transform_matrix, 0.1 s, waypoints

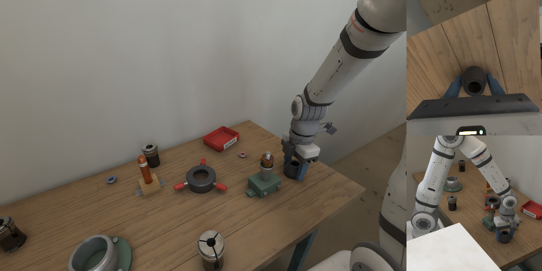R 396 -150 16, -1 1 -100, -99 16 1, 58. Base. Camera 67 271 468, 79 -28 -54, -38 -92 -7
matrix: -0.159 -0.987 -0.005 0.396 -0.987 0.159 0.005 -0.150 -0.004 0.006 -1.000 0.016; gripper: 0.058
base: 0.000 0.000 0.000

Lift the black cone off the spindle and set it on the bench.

matrix: -0.151 -0.989 -0.005 0.397 -0.989 0.151 0.002 -0.150 -0.001 0.005 -1.000 0.016; gripper: 0.072
